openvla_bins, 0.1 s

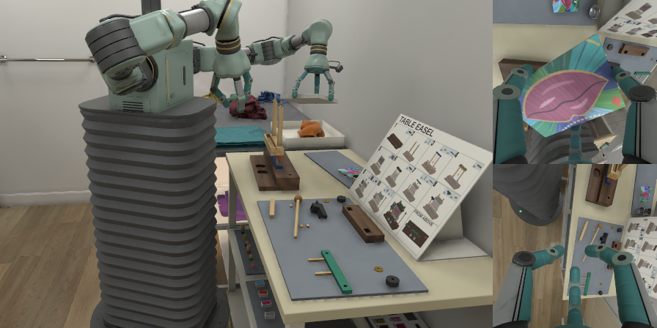R -25 -162 1110, 11 78 62, 97 4 -22, 37, tips 0 -27 147, 23 13 146, -23 13 146. L 244 -242 1512, -9 100 2, 73 8 -68, 130, tips 0 68 149, 66 -36 148, -66 -37 147. Base. Camera 571, 2 -94 -33

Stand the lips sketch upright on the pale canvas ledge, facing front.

140 114 139 136 108 100 69 128 128 128 128 128 128 128 128 128 118 122 110 123 115 131 206 128 128 128 128 128 128 128 128 128 128 128 128
